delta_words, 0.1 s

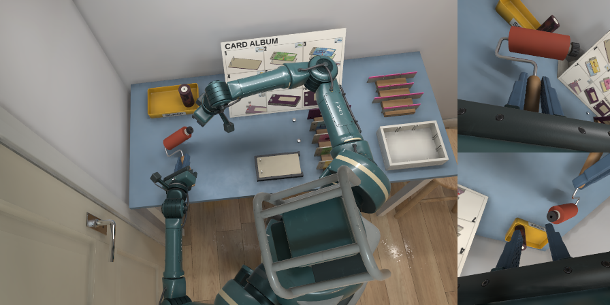R -158 1095 569, -30 94 17, -64 -6 -77, 37. L -247 1223 473, 3 39 92, 83 -52 19, 22. Base. Camera 2119, -7 93 37, 100 7 0

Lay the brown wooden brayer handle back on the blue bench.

R right 0 L left 1 down 7 away 6 tipnear 2 cw 1 tipleft 8 close 21 B500500500
